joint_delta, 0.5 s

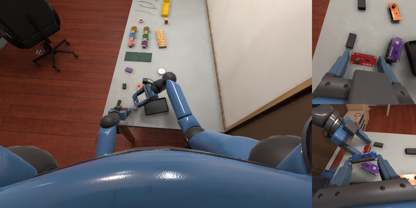R joints -17 15 82 55 -93 96, 463 89 875, -22 79 -57, 96 27 0, 64. L joints -2 -22 114 5 -53 -8, 440 189 798, 63 -9 -77, -14 -99 0, 74. Torso joints 680. Camera 92 -2 1585, 43 -2 -90, -4 -100 0

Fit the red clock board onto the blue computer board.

R500499502500500501486 L493527483494492509501
